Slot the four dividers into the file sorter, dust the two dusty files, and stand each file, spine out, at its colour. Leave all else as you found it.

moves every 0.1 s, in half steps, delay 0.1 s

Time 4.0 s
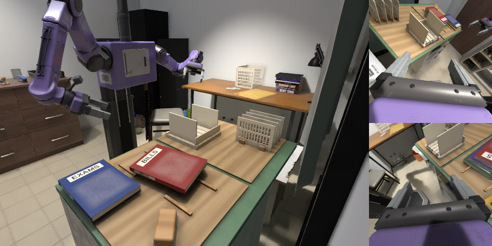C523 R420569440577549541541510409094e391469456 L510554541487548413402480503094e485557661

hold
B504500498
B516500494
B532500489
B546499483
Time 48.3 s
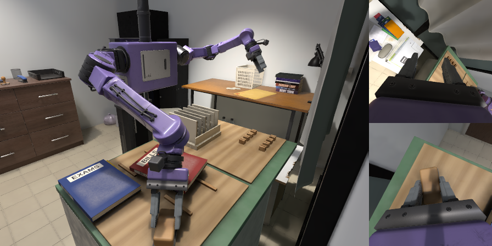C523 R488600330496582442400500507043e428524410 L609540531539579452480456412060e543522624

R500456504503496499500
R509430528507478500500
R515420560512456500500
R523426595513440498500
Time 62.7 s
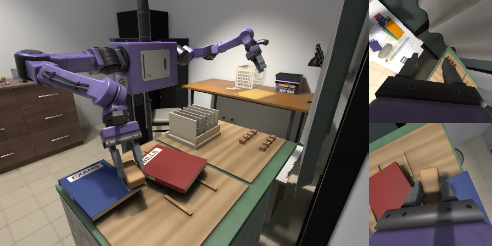C523 R467583352524587457413500450043e381517414 L609540531539579452480456412060e543522624

R595528396494566499500
R593534406490568497500
R581546423486568496500
R564556443485562498500
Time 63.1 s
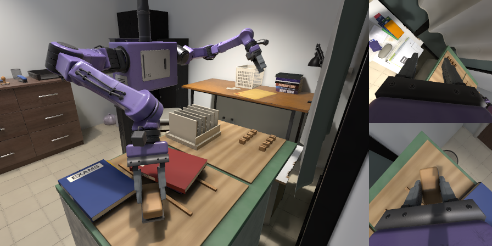C523 R483589334506585448401500488043e414516408 L609540531539579452480456412060e543521624

R537560469488542497500
R517554487
R500540496
R496528500
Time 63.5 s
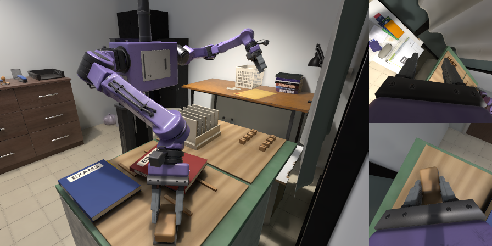C523 R488598330497582443400501507043e428523410 L609540531539579452480456412060e543521624

hold
hold
hold
hold
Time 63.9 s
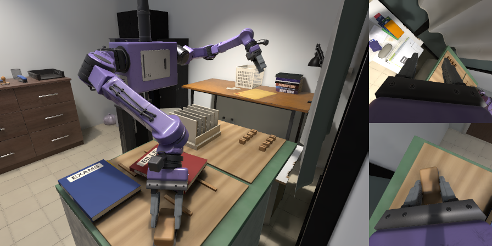C523 R488600330496582443400500507043e428524410 L609540531539579452480456412060e543521624

hold
R500504500502500501519
hold
hold
hold
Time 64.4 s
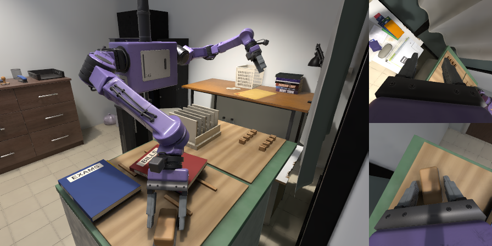C523 R488600330496582443400500507062e429524410 L609540531539579452480456412060e543521624

R500484500
R499458502
R501434503
R500424504
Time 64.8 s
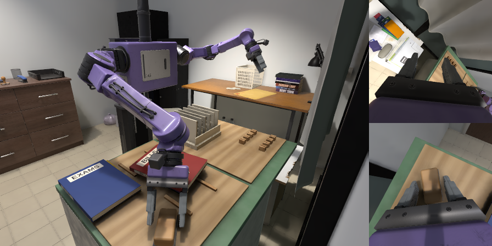C523 R488593331496582443400500506062e427521410 L609540531539579452480456412060e543521624

R498436503
R499462502
hold
hold
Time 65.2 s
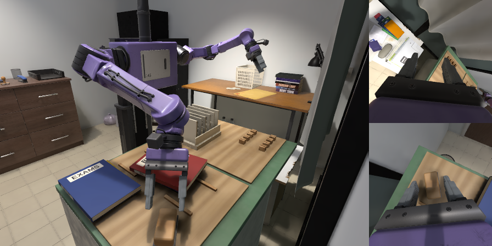C523 R488587331496582443400500507062e425517409 L609540531539579452480456412060e543521624

hold
hold
B496500495
B484500482
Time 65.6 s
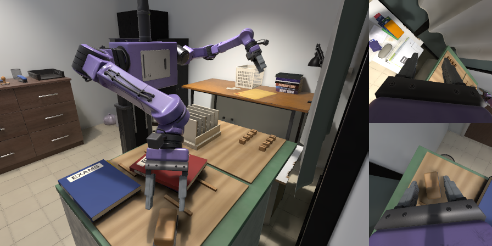C523 R487587331496582443400500507062e425517410 L609540531538579452480456412060e543521624

R496498500 L498498499 B467501463
R490496501499502497500 L490494501 B453502446
R485492502 L486490503 B446503438
L492494502 B446503440
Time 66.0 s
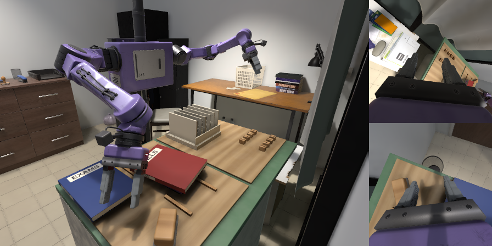C523 R446587338488582445402500521062e395517424 L593539519532579447468456416060e542521621

B454502449
B468501465
R510502499 L508506498 B485500484
R511504497 L507504500
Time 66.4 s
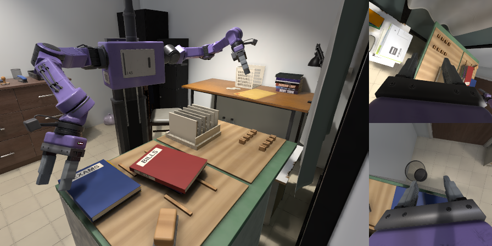C523 R413586349483582446405501532062e372517440 L580539513526579444459456420060e540521619

L505504499
hold
hold
hold
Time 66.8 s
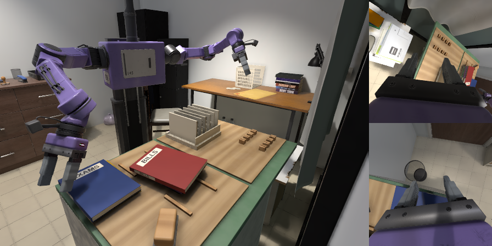C523 R415587348483582446405501531062e373517439 L581540513526579444460456420060e540522619

hold
hold
hold
L500500500
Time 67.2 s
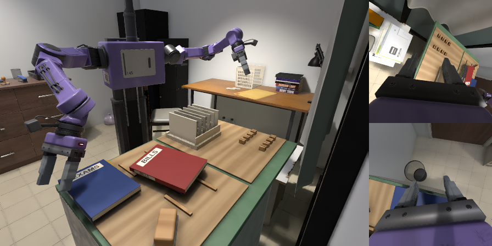C523 R415587348482582446405500532062e373517439 L581540513526579444460456420060e540522619

hold
hold
R505492487493476508506
R512486477488454516513
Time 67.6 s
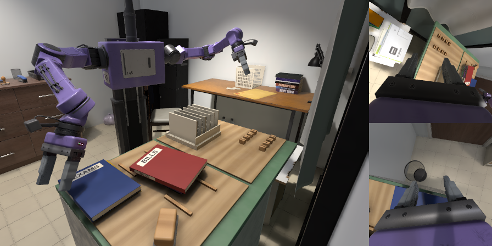C523 R415586347483582445404500529068e373517439 L581540513526579444460456420060e540522619

R516478470483436520500
R516478473482432522506
R517478475481432524500
R518478478478432524507
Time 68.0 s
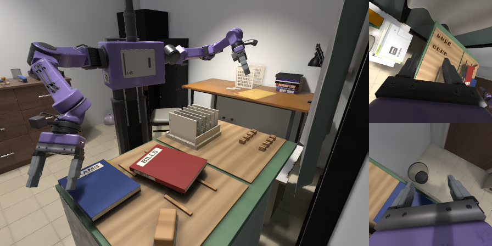C523 R418582342499573432402486486088e368516440 L581540513526579444459456420060e540522619

R519478483478432524500
R518480490477432523505
R519482495475434522500
R519484500474436524500
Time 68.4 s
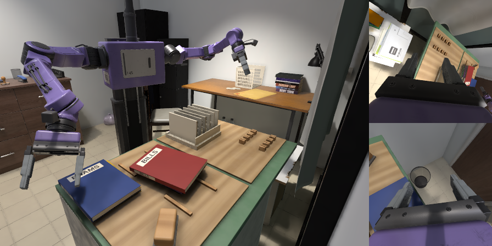C523 R421579340516565426416470455093e361515441 L581540513526579444460456420060e540522619

R520484505472436523500
R521488512471436525500
R519490518470436524500
R519492523467438524500
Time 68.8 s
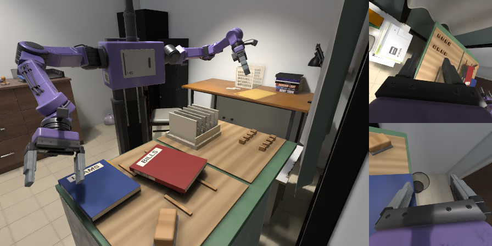C523 R425577342536556426444449435093e355515442 L581540513526579444460456420060e540522619

R520492528465438523500
R522496534463440522500
R521498538462440521500
R522502546461442523500
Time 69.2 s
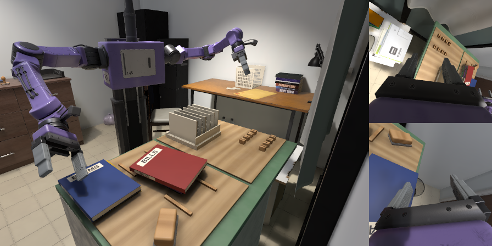C523 R429576347555547431477429434093e349517444 L581540513526579444460456420060e540522619

R521504550459442522500
R519506553457444521500
R520506556457444521500
R518508560454446522500
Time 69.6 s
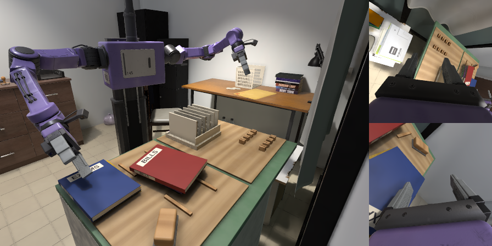C523 R432577356571539442508413452093e343521447 L581540513526579444460456420060e540522619

R519508562453446521500
R514510562454450519500
R509506543467464513500
hold
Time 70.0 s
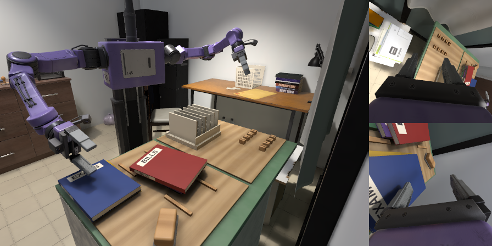C523 R435578366582534455529406482093e339525449 L581540513526579444460456420060e540522619

hold
hold
R502518501503500499500
R502534501
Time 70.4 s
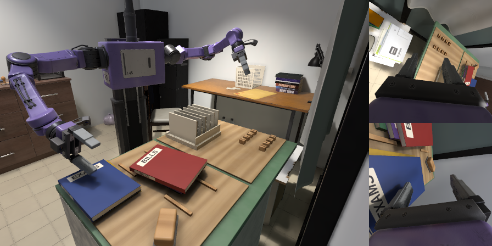C523 R435579367583534456530406485093e339525449 L581540513526579444460456420060e540522619

R500542500
R500534500
R500520500
R498508503
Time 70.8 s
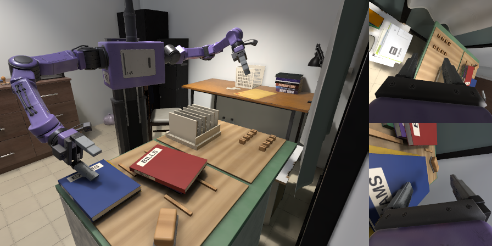C523 R435585367583534456530406484092e341529448 L581540513526579444459456420060e540522619

R486504512
R471504525
R457504533
R453504535
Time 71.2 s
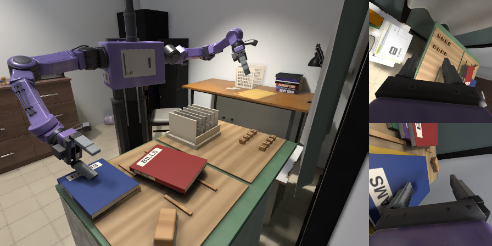C523 R431585371583534456530406484092e336528451 L581540513526579444460456420060e540522619

R454504533
R460504532
R471504522
R483502513502500501500
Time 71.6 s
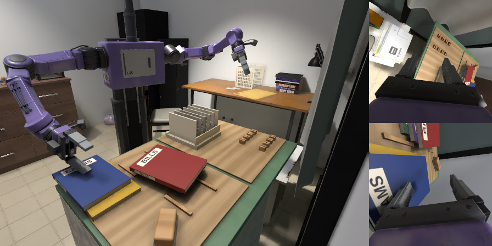C523 R425585376583534456530406484092e330528456 L581540513526579444460456420060e540522619

R489492507
R487480511
R463476527498500496500
R440484546496500491500
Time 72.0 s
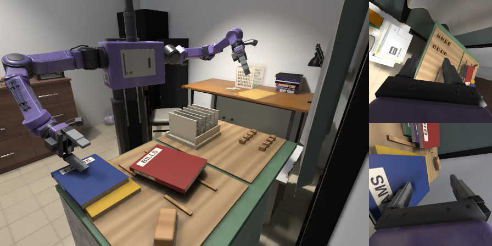C523 R422582378583534456530406484093e326526458 L581540513526579444460456420060e540522619

R421492558494500487500
R415496561492500486500
R415498561492500486500
R420502557492498486500
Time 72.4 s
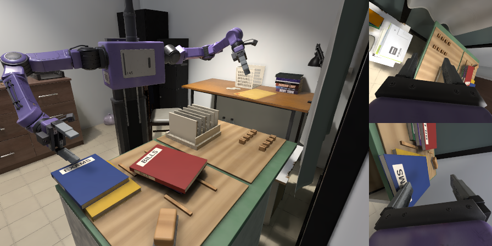C523 R408581388585526454523403487093e316526471 L581540513526579444459456420060e540522619

R446520540
R475542518
R501560503
R508564495
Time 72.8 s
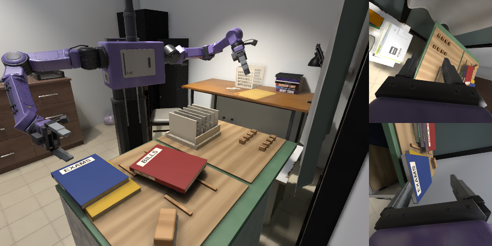C523 R402588393587521455519402490093e314527474 L581540513526579444460456420060e540522619

R507546497
hold
hold
hold
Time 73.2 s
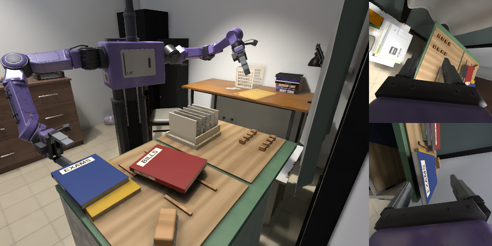C523 R402593392587521455519402490093e317528470 L581540513526579444460456420060e540522619

hold
R516500493
R530500485
R543498479
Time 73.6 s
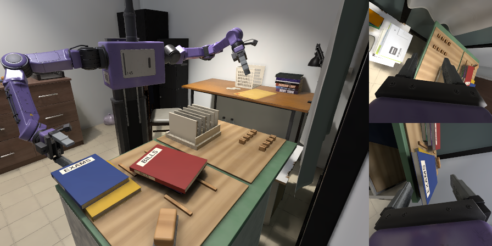C523 R404593392587521455519402490093e318528468 L581540513526579444459456420060e540522619

R543500479
R530500485
hold
hold
